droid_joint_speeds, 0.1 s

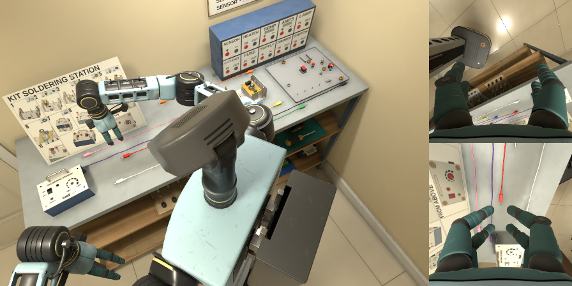R joints 78 22 -68 72 73 -102 -103, 559 -119 143, 0 0 -100, -86 51 0, 20, tips 19 -18 131, 19 18 131, -19 18 131, -19 -18 131. L joints 144 78 -125 143 -69 93 83, 298 245 216, 0 0 -100, 94 35 1, 112, tips 19 66 131, 19 -66 131, -19 -66 131, -19 66 131. Torso joints 665. Base. Camera -68 193 963, 29 -46 -84, -88 -47 -5

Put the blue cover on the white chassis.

[0.00, 0.02, 0.00, 0.04, 0.00, -0.01, 0.02, 0.82, 0.000, 0.000, 0.000, 0.000, 0.000, 0.000, 0.000, 0.000, 0.000, 0.000, 0.000, 0.000, 0.01, 0.01, 0.01, 0.02, 0.01, 0.01, 0.01, 0.00, 0.000, 0.000, 0.000, 0.000, 0.000, 0.000, 0.000, 0.000, 0.000, 0.000, 0.000, 0.000, 0.000, 0.174, 0.241, 0.00]
